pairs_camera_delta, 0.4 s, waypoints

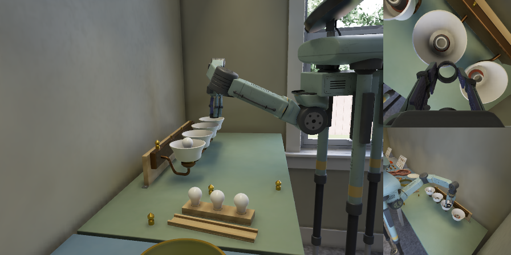R 118 -76 1525, -6 99 14, -49 -15 86, 46. Base. Camera 454, -5 -98 -21

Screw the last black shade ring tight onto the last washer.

position x=-7 y=-2 z=+104 rotation rx=-0.5 ry=-20.5 rz=-4.0 grip=-5 | base forward=+0 left=+0 turn_left=+0.0
